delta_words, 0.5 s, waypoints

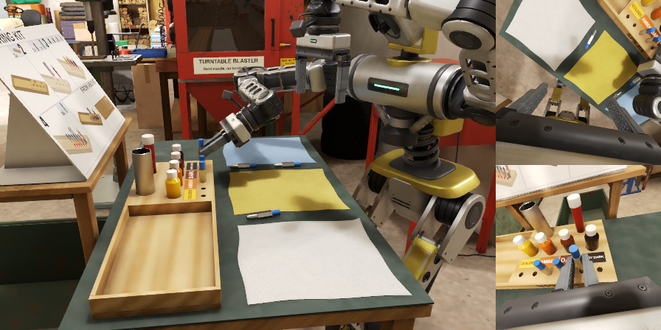R -117 359 994, -82 53 -20, -24 0 97, 16. L 151 178 851, 0 100 0, -55 0 83, 110. Base. Camera 453, 0 37 93, 100 1 0

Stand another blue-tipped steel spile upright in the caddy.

R down 6 close 16 B500500500
